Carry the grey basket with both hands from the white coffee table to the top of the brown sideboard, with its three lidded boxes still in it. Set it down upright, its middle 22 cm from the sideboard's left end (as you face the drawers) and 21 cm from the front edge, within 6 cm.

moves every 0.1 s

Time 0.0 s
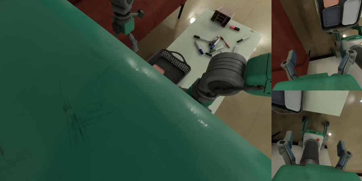C565 R548616287500600500571500430116e605513248 L487615363501600500571500430116e477478345 E545565

R500499499 L500498499
E490494
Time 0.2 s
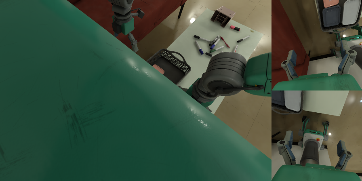C565 R548616287500600500571500430116e605513248 L487615363501600500571500430116e477478345 E545565

E465478
E432456
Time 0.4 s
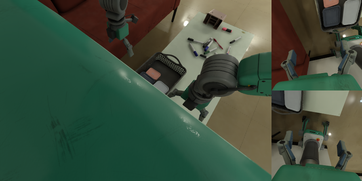C563 R546617289500600500574500433116e604513252 L481616362501600500574499433116e472478344 E542564

E400435
E381422
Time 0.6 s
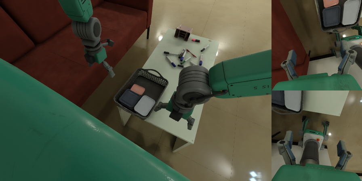C554 R530620297500600500589500454116e596516276 L449618351501600500589499454116e446481331 E528554

E377419
E391429
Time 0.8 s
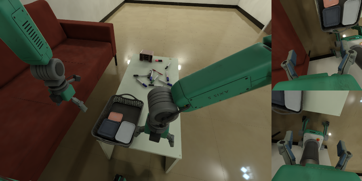C544 R512623301500600500598500480116e581520298 L419622331501600500598499480116e421484311 E512544

E421449
hold
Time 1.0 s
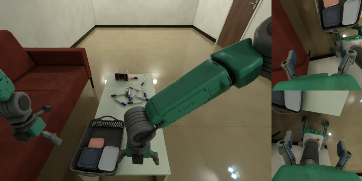C537 R500625301500600500600500497116e568522310 L403624315501600500600499497116e408487295 E502537

hold
hold
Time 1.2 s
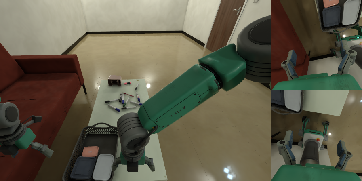C536 R497626301500600500600500500116e565522312 L400624311501600500600499501116e406487292 E500536

hold
hold
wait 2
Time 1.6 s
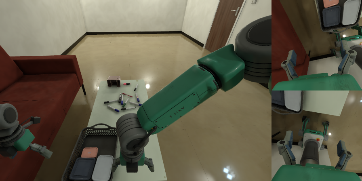C536 R497626301500600500600500501116e565522313 L400624311501600500600499501116e406487291 E500536

B500498502
B502492510
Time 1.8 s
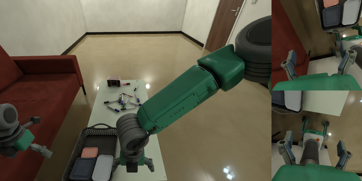C536 R497626301500600500600500501116e565522313 L400624311501600500600499501116e406487291 E500536

B505482521
B507472532
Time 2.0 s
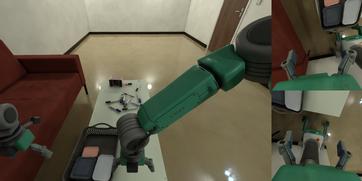C536 R498626301501600500600499501116e567522313 L401625311501600500600499501116e408487292 E500536

B509462543
B512454553
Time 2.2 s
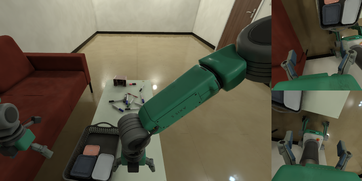C536 R499626301500600500600500501116e568522313 L402625311501600500600499501116e410487291 E500536

B515448561
B516444567
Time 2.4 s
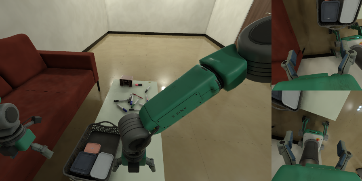C536 R499626301500600500600500501116e568522313 L402624311500600501600500501116e409487292 E500536

B518440572
B519438575
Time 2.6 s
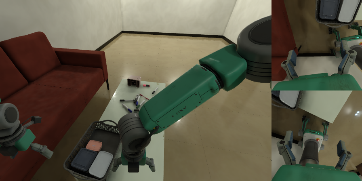C536 R498626301500600500600500501116e567522313 L401624311500600501600500501116e408487291 E500536

B519437576
B519437576
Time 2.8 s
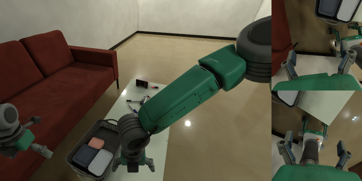C536 R498626301500600500600500501116e566522313 L400624311500600501600500501116e407487291 E500536

B518438574
B517442569
